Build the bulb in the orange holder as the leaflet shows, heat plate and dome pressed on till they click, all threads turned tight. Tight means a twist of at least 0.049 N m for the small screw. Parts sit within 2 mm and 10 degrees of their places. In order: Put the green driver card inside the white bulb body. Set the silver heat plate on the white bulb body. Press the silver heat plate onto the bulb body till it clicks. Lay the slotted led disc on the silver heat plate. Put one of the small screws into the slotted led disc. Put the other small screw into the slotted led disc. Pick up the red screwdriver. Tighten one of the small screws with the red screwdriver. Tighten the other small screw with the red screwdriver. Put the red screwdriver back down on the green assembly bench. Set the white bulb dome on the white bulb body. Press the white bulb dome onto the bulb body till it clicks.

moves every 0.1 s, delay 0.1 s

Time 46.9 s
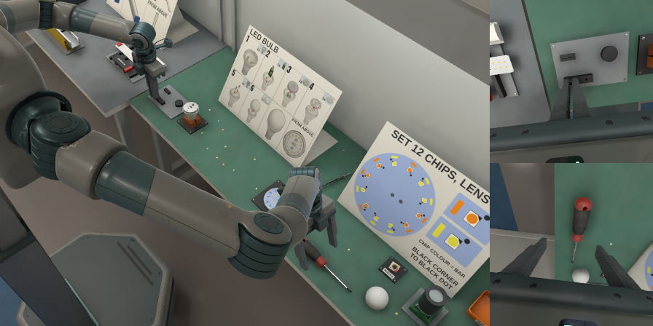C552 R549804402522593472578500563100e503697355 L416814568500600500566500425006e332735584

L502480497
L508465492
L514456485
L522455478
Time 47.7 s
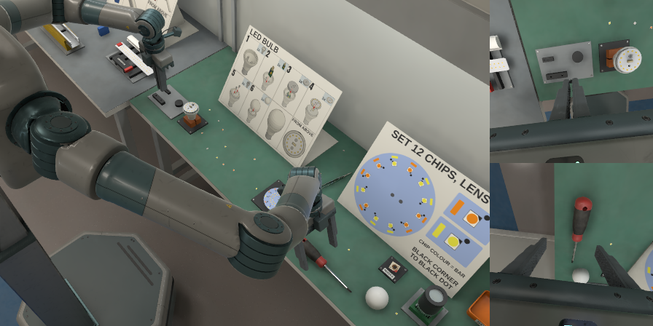C552 R549804402522593472578500563100e503697355 L428794557500600500566500425006e345731584

L542495457
L540497459
L535499464
L525503474
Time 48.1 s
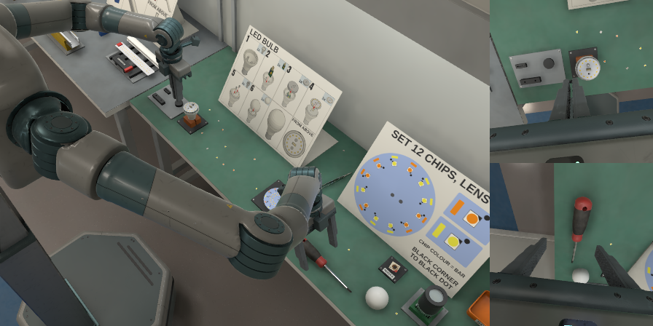C552 R549804402522593472578500563100e503697355 L443793542500600500566500425006e364733578

L515507484
L506506493
L501503497500500499500
hold
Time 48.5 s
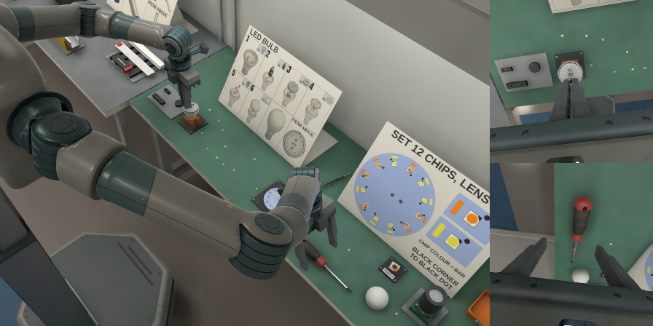C552 R549804402522593472578500563100e503697355 L449795537500600500566500425006e372734573

L499500500
hold
hold
L499501500
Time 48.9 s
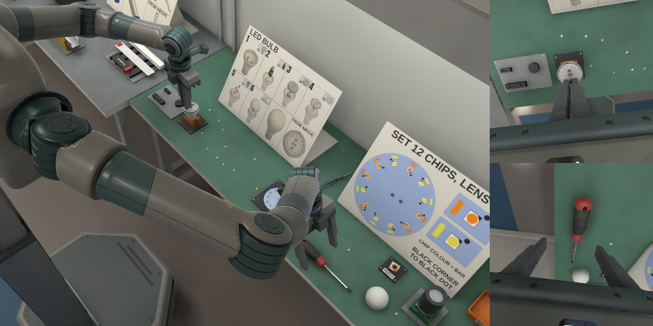C552 R549804402522593472578500563100e503697355 L449795537501600500566500425006e372735573

L498502500
L498504500
L498504500
L499504500
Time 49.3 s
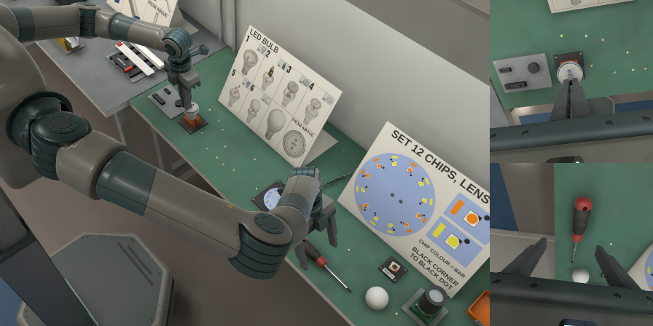C552 R549804402522593472578500563100e503697355 L449796537501600500566500425006e371735573

L499504500
L499504500
L498504500
hold
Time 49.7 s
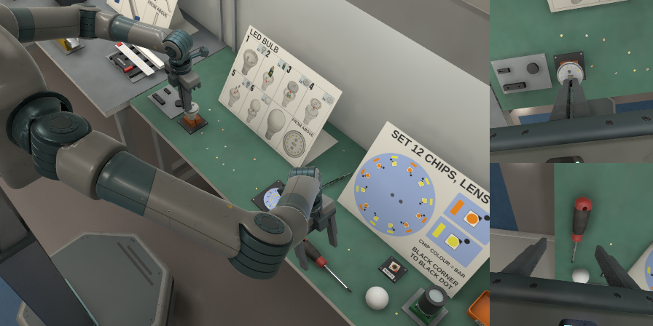C552 R549804402522593472578500563100e503697355 L449798537500600500566500425006e371736572

L498502500
hold
hold
L499499500500500500500
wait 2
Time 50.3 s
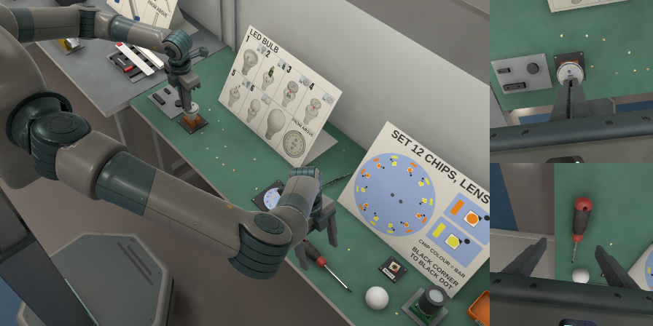C552 R549804402522593472578500563100e503697355 L449798537501600500566500425006e371736572

hold
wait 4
L499499500500500500511
hold
hold
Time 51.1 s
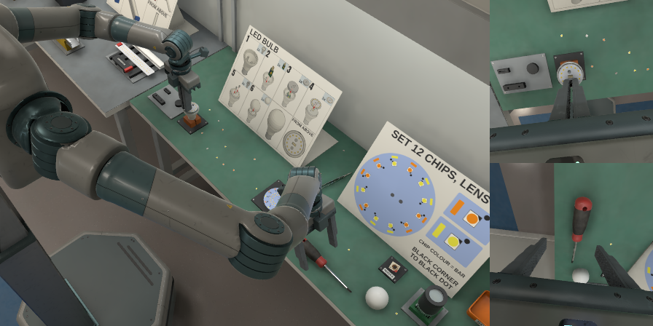C552 R549804402522593472578500563100e503697355 L449798537501600500566500425006e371736572

hold
hold
hold
R503506501500499500460
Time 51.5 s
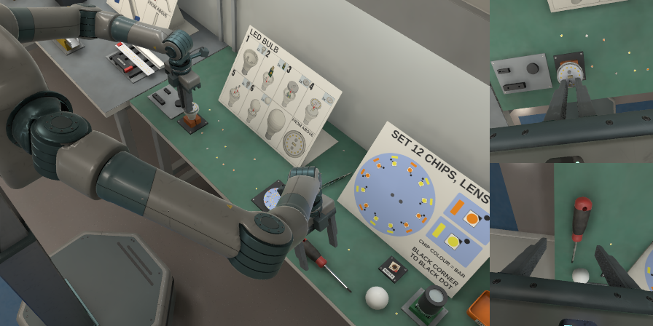C552 R549804402522593472578500563100e503697355 L449798537501600500566500425017e371736572

R506515503500498500460
R508523503500498500466
R506526503500498500500
R503524502
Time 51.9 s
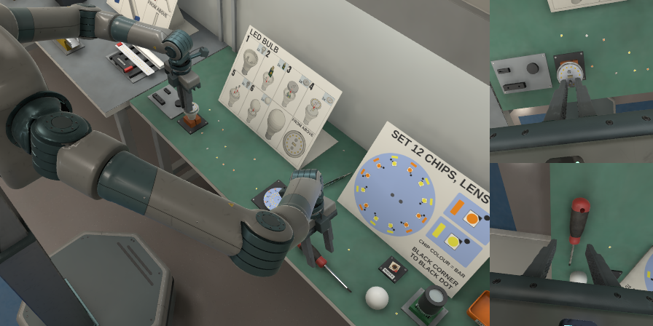C552 R551809403522593472577501564056e504699358 L449798537501600500566500425017e371736572

R500521501 L498499500
R499513500
hold
R499500500
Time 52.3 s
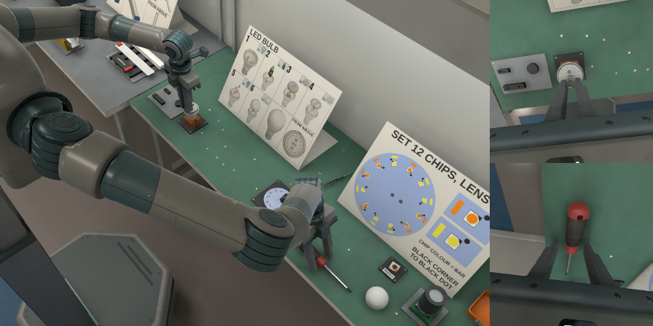C552 R552817404523593473576501565052e505703361 L449798537501600500566500425017e371736572

hold
R499498500500500499460
R499498500500500499460
R499498500500500500460
R499499500500500500473
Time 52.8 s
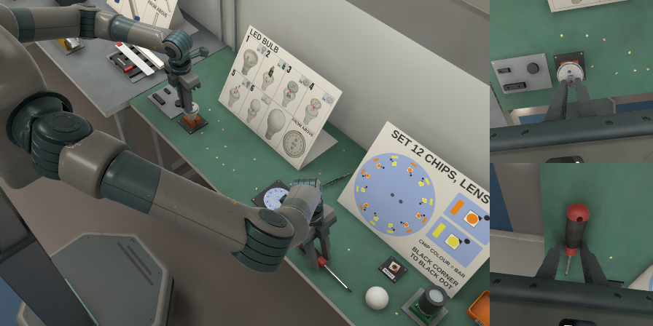C552 R552817404523593473576500565027e505703361 L449798537501600500566500425017e371736572

hold
hold
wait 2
R499488500 L500490499
R499476500 L501480496500501500500
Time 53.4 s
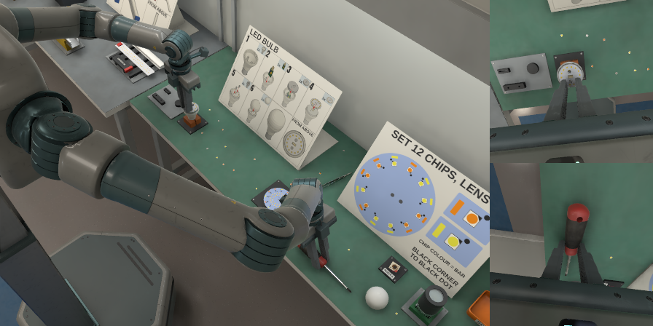C552 R552817404523593473576500565027e505703361 L449798537501600500566500425017e371736572

R498461500501500500500 L506465488500504500500
R497453501 L510456479500506500540e527474500
R495446503503501501500 L514449472500508500540e535458502
R493444507505501503500 L515447469500508500540e539452499
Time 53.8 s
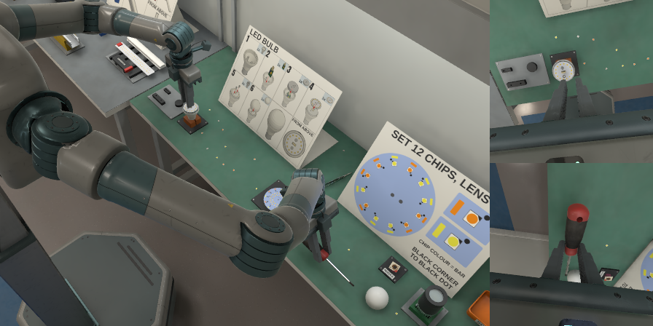C552 R552804404523594474576499565027e503699356 L452786532501600500562500422034e376731573

R488443514509502505500 L516446468499508501511e539447497
R483444520513502506500 L516447468499509501500e538450493
R475451528517503508500 L516446468499509500500e537445491
R469460536519504509500 L516447468500509500500e536449486
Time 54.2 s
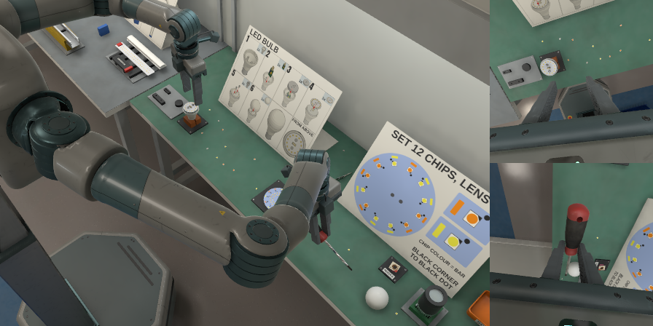C552 R548785409518597485577496563027e500691348 L458768521500600500553500416061e389714572

R463471544520504510500 L516446467500508500500e534448483
R459481549519504510500 L516447468500508500500e532449480
R457487552520504510500 L516448469500508500500e529451479
R454491554520503510500e501501501 L515450470499508500500e525453477
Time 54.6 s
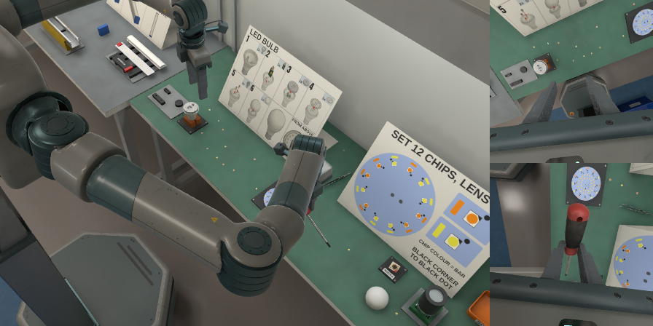C552 R535776424506600507581491558027e498688344 L464749510500600501545500411061e400695567

R453492554520503511500 L512459475499507500500e520457480
R453492555520504511500 L509468481499505500500e514465484
R453493555520504511500 L504482489500503500500e508481490
R453492556520504511500 Le505494494
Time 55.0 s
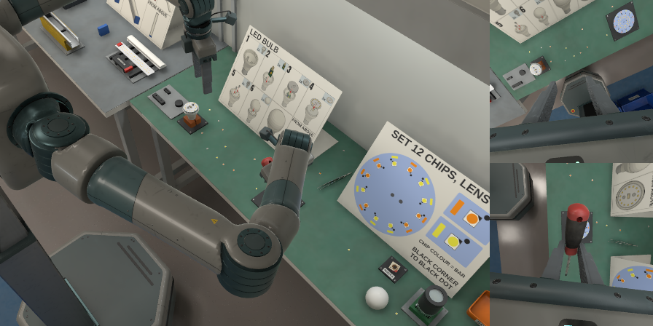C552 R520773442495595529585489552027e498688343 L469736502500600500538500407061e408680561

R453491556520503511500
R453491555519503511500
R453491554519503512500
R453490554519503512500
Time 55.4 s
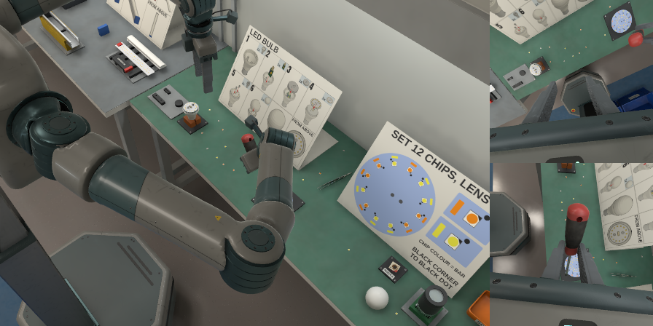C552 R504771461484585550588489546027e499690346 L469735501500600500537500407061e409678560

R453490553519503513500
R453490554519503513500
R454490554519502513500e510519523
R454490553519502512500
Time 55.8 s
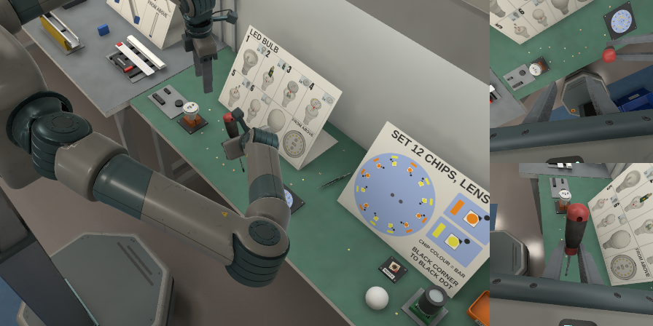C552 R488767479474569568591493541027e501696351 L469735501500600500537500407061e409678560

R455489552519502512500
R456489549518503512500
R463491540515502510500
R472493530511502507500
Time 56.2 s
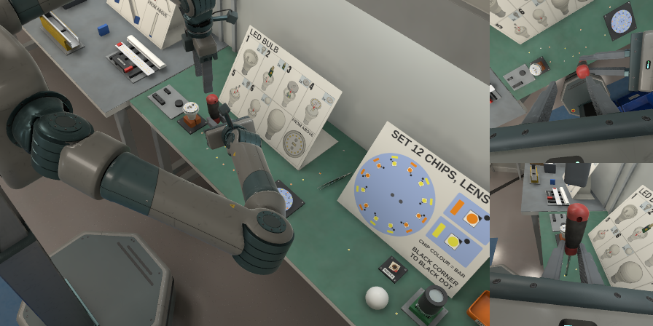C552 R474764496468549581592498538027e504703360 L469735501500600500537500407061e409678560

R483496518507501504500
hold
hold
hold
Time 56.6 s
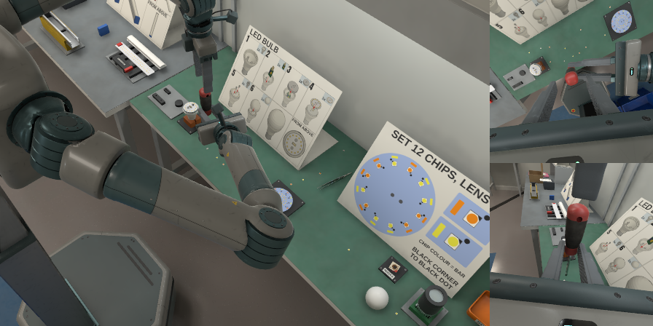C552 R469763502466541585593500537027e505709365 L469735501500600500537500407061e409678560

hold
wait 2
R496498501
hold
R496498500
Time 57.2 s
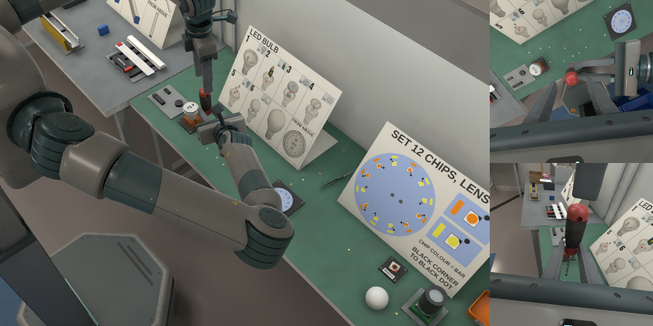C552 R469763502466541585593500537027e505709365 L469735501500600500537500407061e409678560

hold
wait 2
R497499501 L498506500500500500496
L497515500
L497525500500499499500
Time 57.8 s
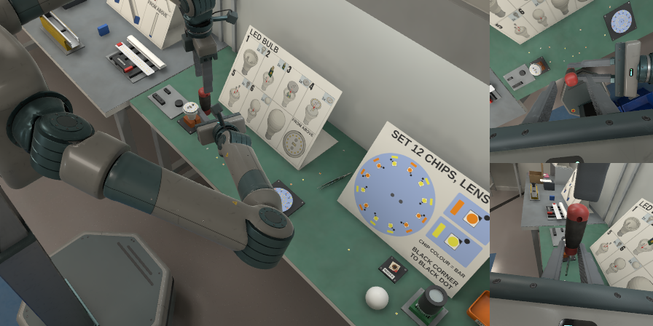C552 R468763502466541585593500537027e505709365 L469735501500600500537500407057e409678560

L497532500
L498536500
L498536500
L498531500
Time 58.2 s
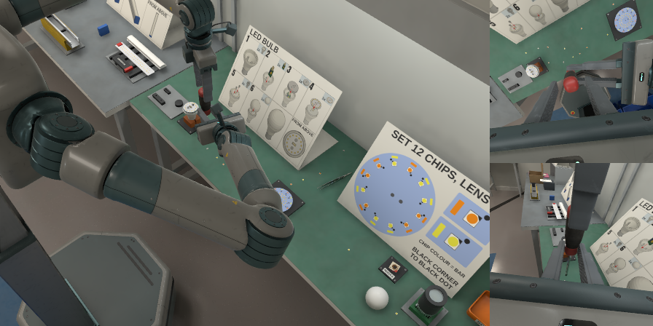C552 R468763502466541585593500537027e505709366 L469746501501600500538500407057e408685560

L499523500
L499513500
L499505500
hold
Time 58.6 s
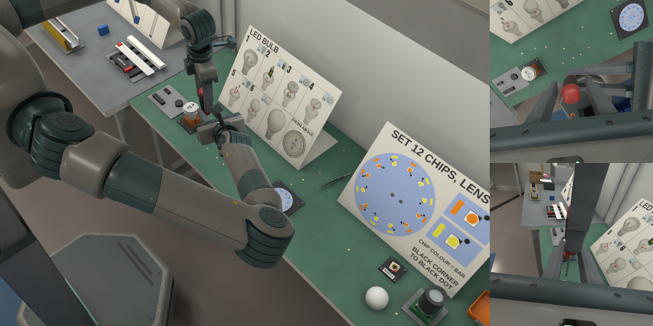C552 R468763502466541585593500537027e505709366 L469755501500600500538500407057e408690560

hold
L498499500500500500460
L498499500500500500460
L498499500500500500460
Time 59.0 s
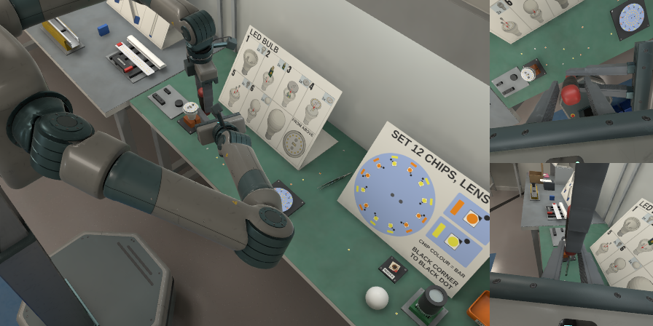C552 R468763502466541585593500537027e505709366 L469755501501600500538500407036e408691560

L499499499500500500471
hold
hold
hold
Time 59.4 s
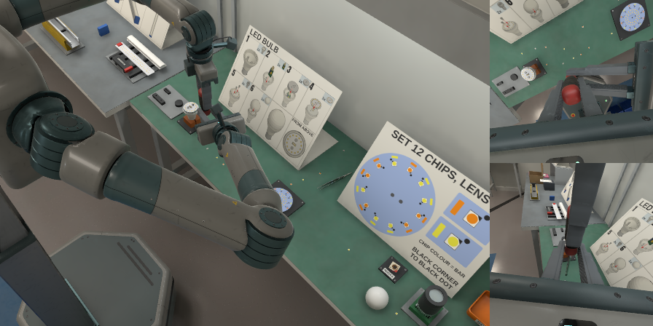C552 R468763502466541585593500537027e505709365 L469755501500600501538500407029e408691560

hold
R497498501500500500525
hold
hold
hold
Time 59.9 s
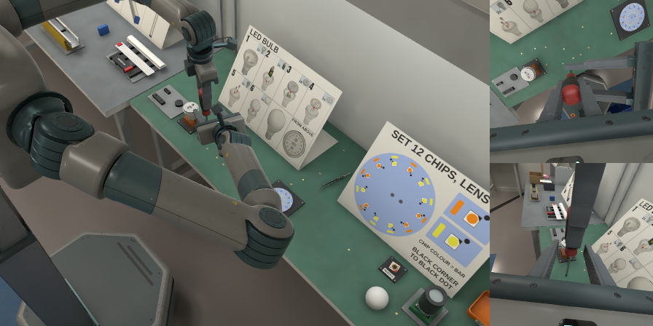C552 R468763502466540585593500537052e505709365 L469755501500600500538500407029e408691560

R500499496
R503499488
R507499476
R510499464
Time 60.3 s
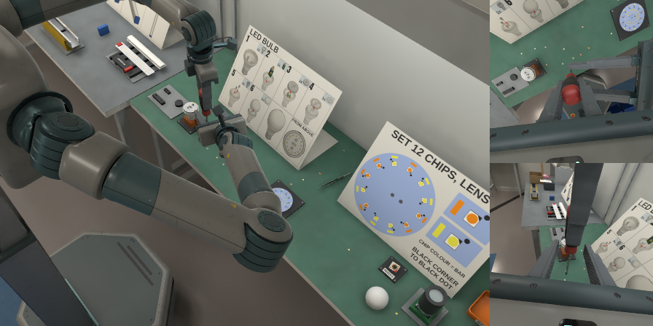C552 R469763500466541585593500537052e504709364 L469755501500600500538500407029e408691560

R511499462
R510499467
R506499478
R503499490
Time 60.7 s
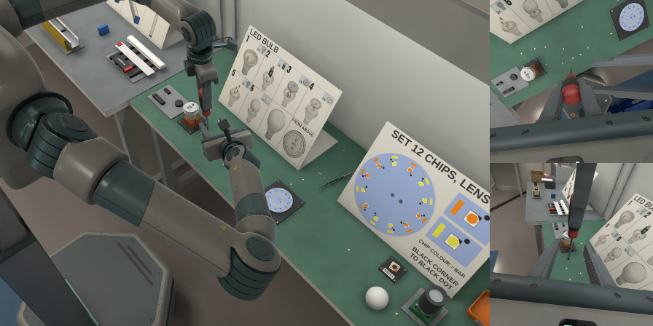C552 R474763487466541585593500537052e498709351 L469755500500600500538500407029e408691560

L498499503500498500500
L497499505500495500500
R498499500 L495499509500489500500
L493499513500483499500
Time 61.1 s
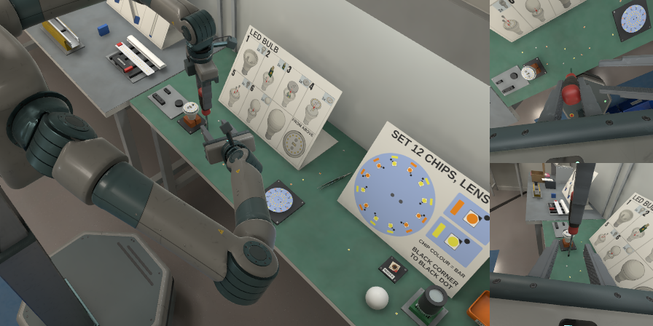C552 R474763486466541585593500537052e497709348 L469755502500600500541500409029e408691561

L491499518500476499500
L490500524500469500500
L488500529499462500500
L486500535499455500500
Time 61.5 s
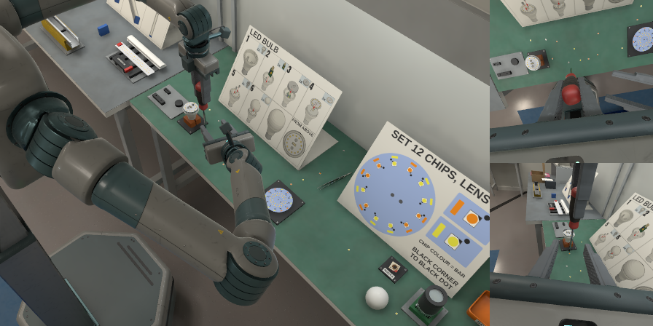C552 R474763486466541585593500537052e497709348 L466756508501600500567500425029e404691565

L484500539500450500500
L482500542500446500500
L482500543500445501500
L483500542500445501500
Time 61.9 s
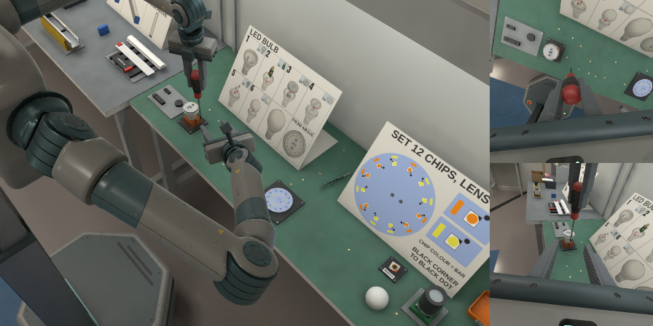C552 R474763486466541585593500537052e496709348 L461756522501600500597499477029e395693573

L485500538500450501500
L486500534500455500500
L488500528500463500500
L490500524500469500500
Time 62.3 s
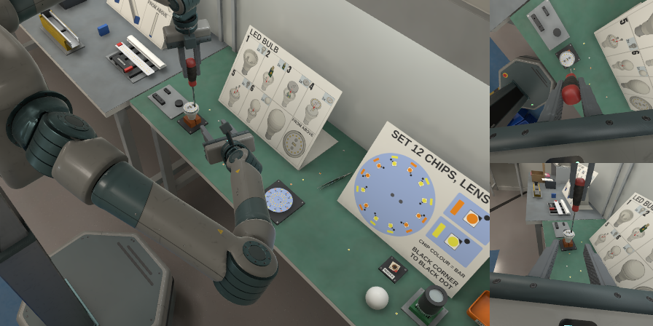C552 R474763486466541585593500537052e496709348 L456756535500600500593500536029e385695580

L492502517500477500500
L494506512500485500500
L496508506500492500500
L498505503500496500500
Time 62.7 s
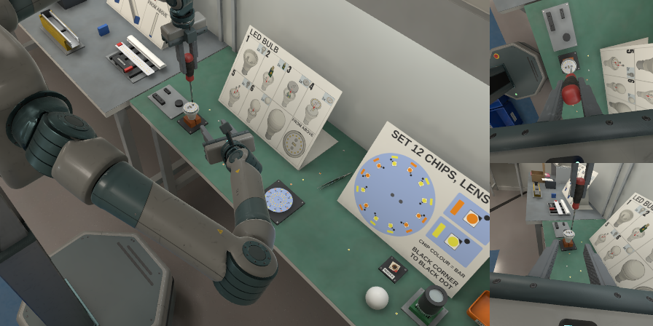C552 R474763486466541585593500537052e496709348 L454758541500600499581500559029e380696583

L498502501
hold
hold
hold
hold
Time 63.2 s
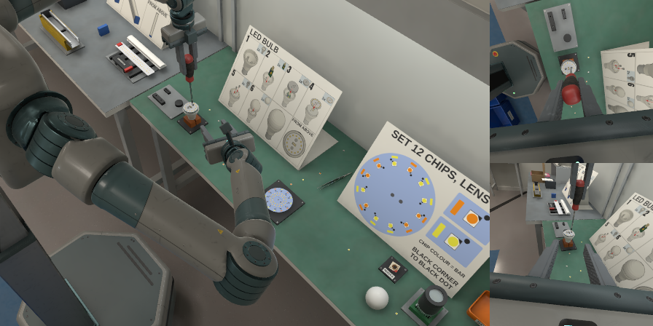C552 R474763486466541585593500537052e496709348 L454759541500600499579500561029e379697583

R499499500
R500499499
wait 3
L499502500
L500505500500500499500
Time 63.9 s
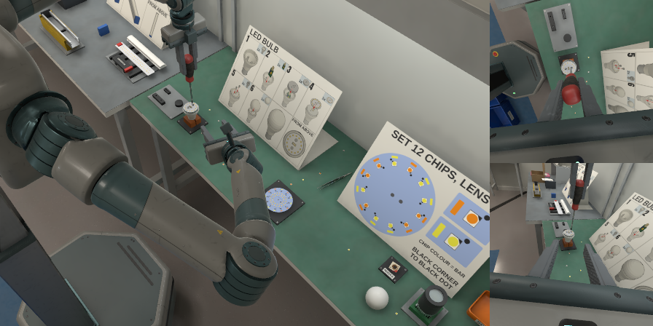C552 R475763486466541585593500537052e496709347 L454759541500600499579500561029e379697583

L500507500
L499506500
L498505500
L498504500500504500500
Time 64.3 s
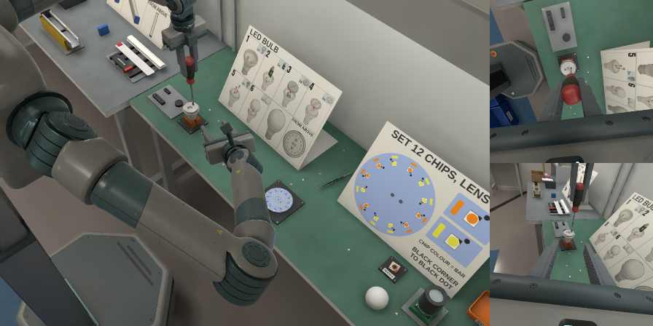C552 R475763486466541585593500537052e496709347 L454761541501600500579500561029e379698583

L498504500500523500500
L498504500500544500500
L498504500500559500500e502493500
L498504500500564500500
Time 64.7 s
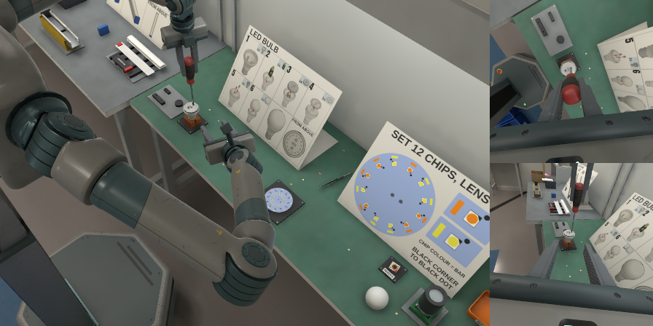C552 R475763486466541585593500537052e496709347 L454761541501600500595499533029e379698583

L498504500500566501500
L498504500500567501500
L498504500500567501500
L497504500499567501500
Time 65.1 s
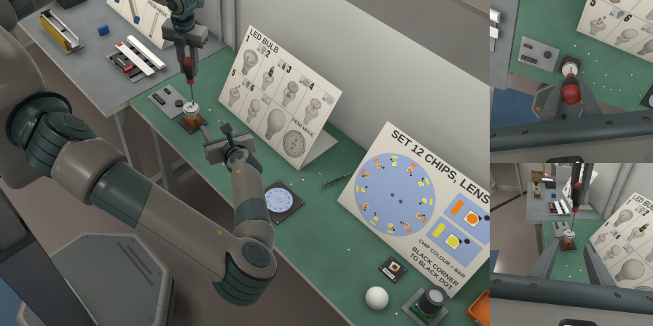C552 R475763486466541585593500537052e496709347 L454761541500600500590500456029e380695583

L497504500499567501500
L497504500499567500500
L498504500500566500500
L497504500500566500500
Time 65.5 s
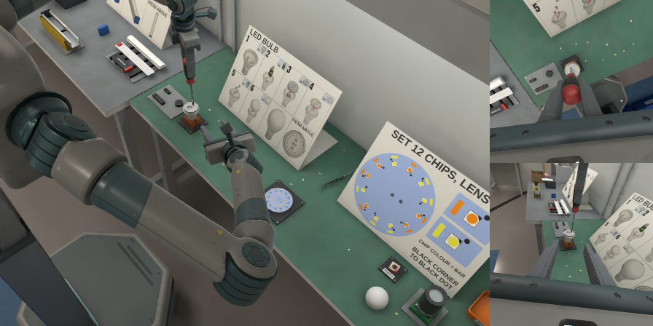C552 R475763486466541585593500537052e496709347 L454761541500600500531500405029e380693583

L498504500500567501500
L497504500500567501500
L498504500500567501500
L497503500500563501500e501494500
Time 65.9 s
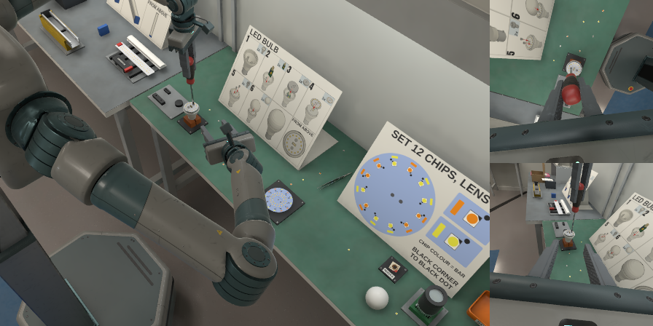C552 R475763486466541585593500537052e496709347 L454761541500600501453500412029e380692583

L497499500500543501500
L497495500
hold
L499495501
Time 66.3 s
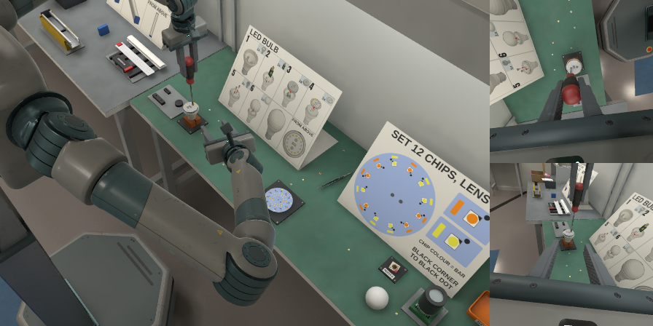C552 R475763486466541585593500537052e496709347 L454761541499600501418500442029e381689583

hold
hold
hold
L499499500500478499500
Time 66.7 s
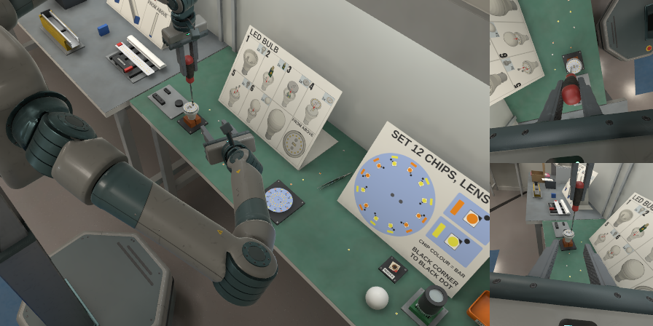C552 R475763486466541585593500537052e496709347 L454760541499600501418500443029e381689583

L499499500500456499500
L498499500500440500500
L498499500500436500500
L498499500500435500500
